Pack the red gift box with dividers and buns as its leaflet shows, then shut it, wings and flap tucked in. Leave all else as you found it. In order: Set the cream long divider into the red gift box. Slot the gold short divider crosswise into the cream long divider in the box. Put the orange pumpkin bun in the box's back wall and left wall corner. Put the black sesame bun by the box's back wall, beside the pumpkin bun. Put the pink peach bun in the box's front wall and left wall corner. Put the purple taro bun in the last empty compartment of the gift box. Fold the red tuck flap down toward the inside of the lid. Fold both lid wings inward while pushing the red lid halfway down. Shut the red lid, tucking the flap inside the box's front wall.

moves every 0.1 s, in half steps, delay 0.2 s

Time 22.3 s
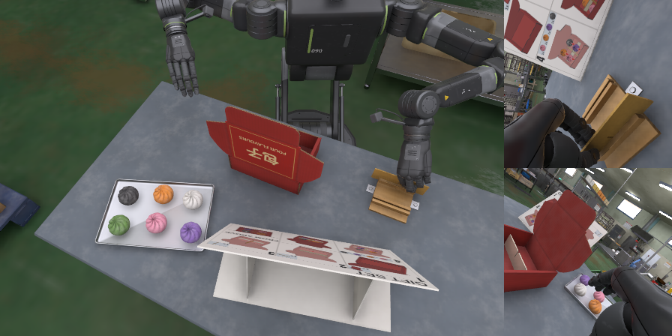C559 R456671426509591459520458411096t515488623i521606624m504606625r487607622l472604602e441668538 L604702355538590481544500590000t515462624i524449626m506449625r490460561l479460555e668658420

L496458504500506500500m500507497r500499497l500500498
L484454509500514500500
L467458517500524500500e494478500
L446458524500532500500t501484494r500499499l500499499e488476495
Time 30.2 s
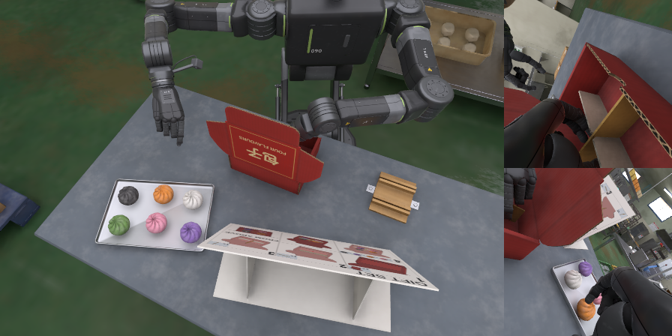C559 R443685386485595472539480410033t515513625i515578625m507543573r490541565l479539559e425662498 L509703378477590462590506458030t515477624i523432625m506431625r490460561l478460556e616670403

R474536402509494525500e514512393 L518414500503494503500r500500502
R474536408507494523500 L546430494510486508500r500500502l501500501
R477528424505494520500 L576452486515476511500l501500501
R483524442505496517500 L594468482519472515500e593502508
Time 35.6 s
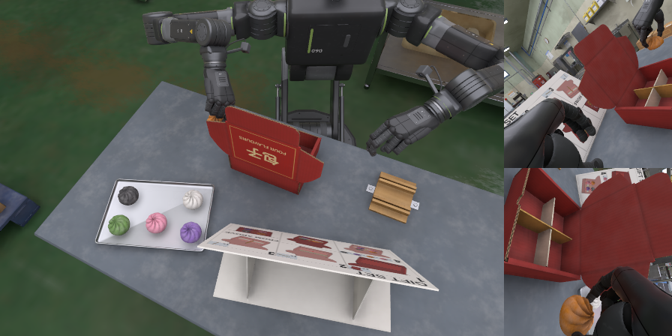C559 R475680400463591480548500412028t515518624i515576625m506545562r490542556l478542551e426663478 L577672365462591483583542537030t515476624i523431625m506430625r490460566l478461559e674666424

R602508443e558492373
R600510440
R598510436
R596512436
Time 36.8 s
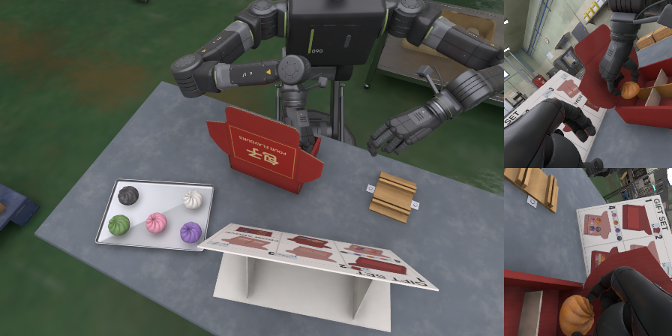C559 R523685371463591480548501412028t515518624i515576625m506545562r490542556l478542551e456662425 L577672365462591483583542536030t515476624i523431625m506430625r490460566l478461559e674666424

hold
hold
R498498504
hold
R497498503
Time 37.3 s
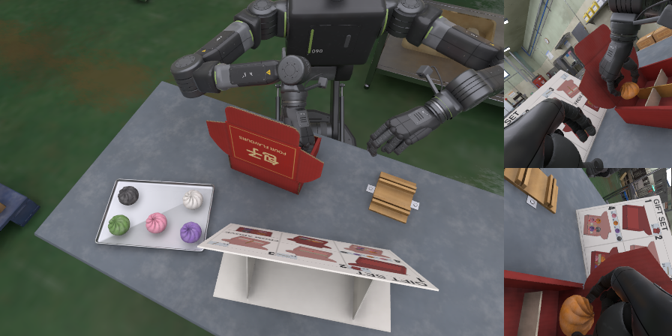C559 R523685371463591480548501412028t515518624i515576625m506545562r490542556l478542551e456662425 L577672365462591483583542537030t515476624i523431625m506430625r490460566l478461559e674666424

hold
hold
Rt500512499r500501500
R499510501
R493530501
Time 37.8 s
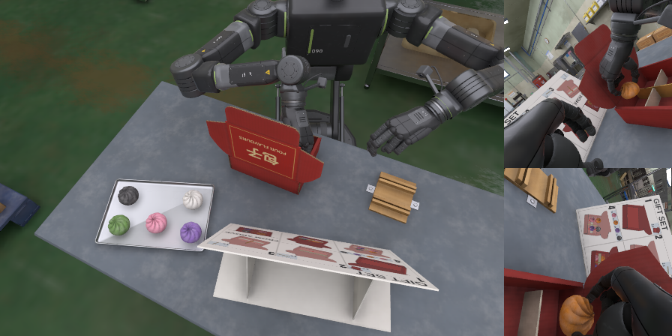C559 R522686371463591480548501412028t515518624i515576625m506545562r490542556l478542551e456662425 L577672365462591483583542537030t515476624i523431625m506430625r490460566l478461559e674666424

R487552501e484524512
R486560499e481528515
R486558499e484528515
R489550502
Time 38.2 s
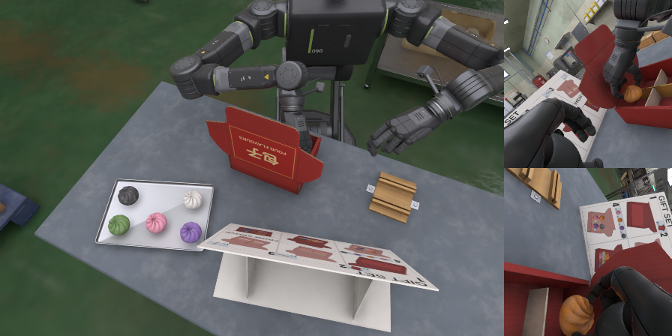C559 R521691371463591480548501412028t515518625i515576625m506545562r490543556l478542551e454665426 L577672365462591483583542536030t515476624i523431625m506430625r490460566l478461559e674666424

R491538502
R493530501
R496520501
hold
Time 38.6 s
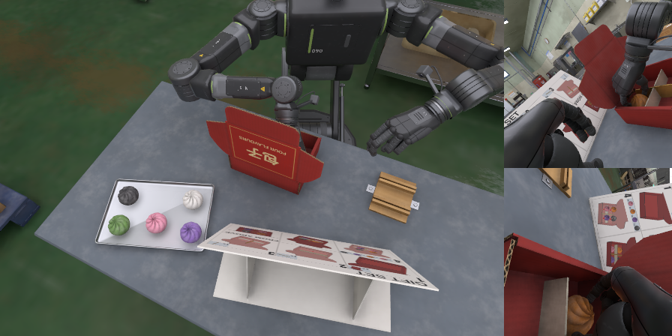C559 R519702370463591480548501412028t515518625i515576625m506545562r490543556l478542551e452670429 L577672365462591483583542536030t515476624i523431625m506430625r490460566l478461559e674666424

hold
hold
Rt500506499i501494499
R501492501t501500500i500499500
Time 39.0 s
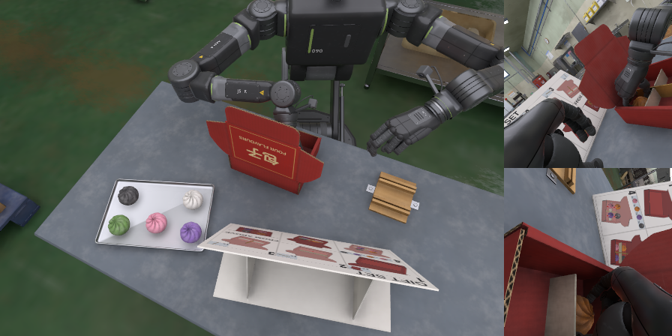C559 R518704370463591480548500412028t515518625i515576625m506545562r490543556l478542551e451671430 L577672365462591483583542537030t515476624i523431625m506430625r490460566l478461559e674666424

R505472503t500499500i500501500
R511446503t500498500i500501500
R517420504t500496500i500503500m500500501r500500501l500500501
R515406508t500492500i500508500m500499506r500499502l500498504
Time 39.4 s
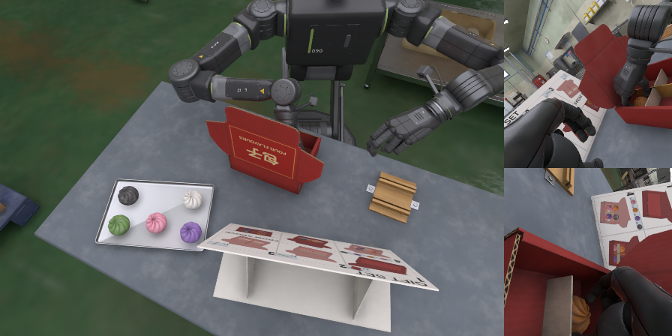C559 R519701370463591480548501412029t515517625i515577625m506545562r490543556l478542551e452670429 L577672365462591483583542537030t515476624i523431625m506430625r490460566l478461559e674666424

R491414529t500494500i500506500m500500507r500498506l500499503e494452505
R460438557500498500500m500500506r500499504l501498505
R429464574m500500506l501500503
R414482578500498500500r500500502l500500503
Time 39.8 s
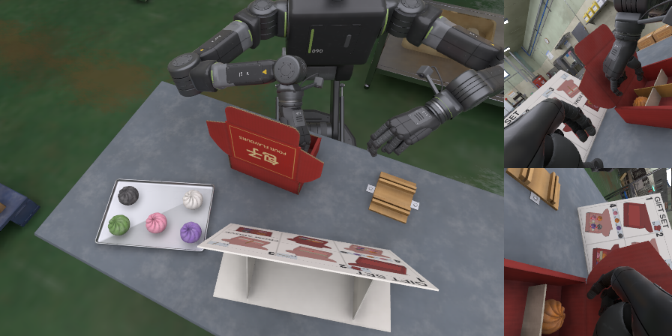C559 R519685374463591480548501413039t515510625i515584625m506544568r490541560l478541554e454662427 L577672365462591483583542537030t515476624i523431625m506430625r490460566l478461559e674666424

R405492574500498500500l500500502
R401498570m500500501r500500502
R396502561501498501500m500500501r500500502l501500501
R392504554501498501500r500500502l501500501
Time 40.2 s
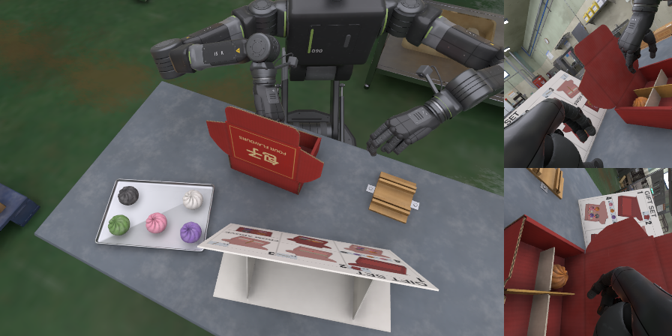C559 R502682389463590478550500413040t515509625i515584625m506544573r490541563l478540558e439661443 L577672365462591483583542536030t515476624i523431625m506430625r490460566l478461559e674666424

R389508544r500500502
R386510532500498500500l500499501
R384514518r500499501
R384516505500498500500
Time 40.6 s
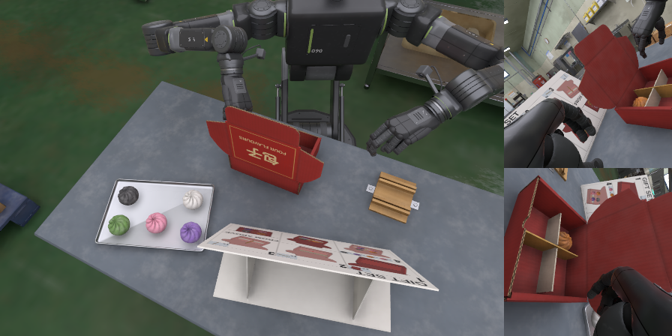C559 R481683398463590478551500414040t515509625i515584625m506544574r490541565l479540559e427663470 L577672365462591483583542536030t515476624i523431625m506430625r490460566l478461559e674666424

R387518491
R386520478500498503500
R392522463
R396522451499498501500
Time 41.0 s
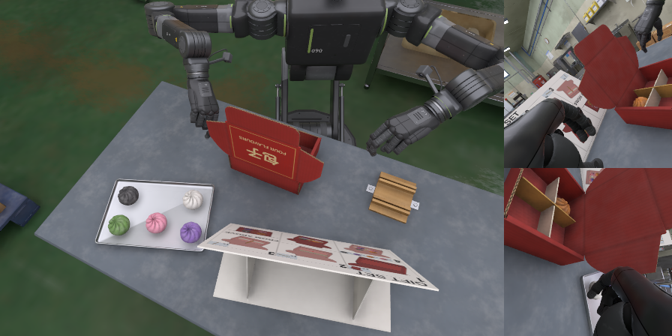C559 R458687398464591478552500415040t515509625i515584625m506544574r490540566l478539560e425663493 L577672365462591483583542536030t515476624i523431625m506430625r490460566l478461559e674667424

R403520440
R409520434499498501500
R413518427
R418516423499498501500
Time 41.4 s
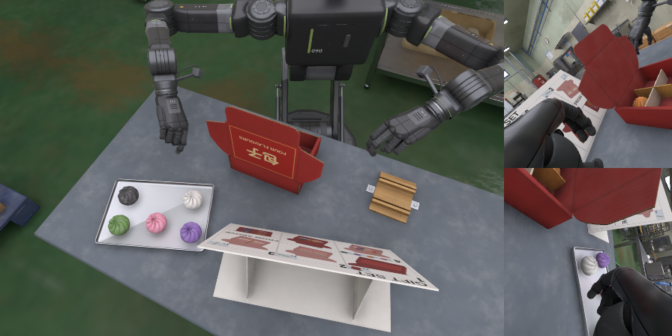C559 R437692388464590477553500415040t515509625i515584625m506544574r490540566l478539560e425663493 L577672365462591483583542537030t515476624i523431625m506430625r490460566l478461559e674667424

R424512418499496501500e506514417
R427510413e512508409
R434506414
R440504422
